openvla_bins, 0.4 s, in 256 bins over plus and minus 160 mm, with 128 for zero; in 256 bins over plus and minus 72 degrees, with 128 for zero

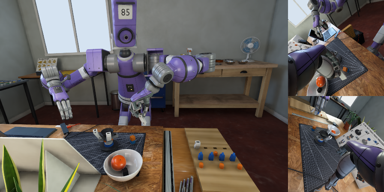R -394 84 778, 4 95 32, 63 22 -74, 96, tips 15 -12 123, 21 106 124, 4 106 125, -13 107 122. L -17 85 716, 4 95 32, 98 2 -17, 13, tips 14 -31 124, 24 -59 126, 6 -61 125, -10 -42 56. Base. Camera 479, -4 -95 -32

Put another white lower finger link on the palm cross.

128 128 128 128 128 128 255 128 128 128 128 128 128 128 128 128 128 128 128 66 124 144 130 169 142 1 129 127 127 128 128 128 128 128 128 128 128 128 128 128 128
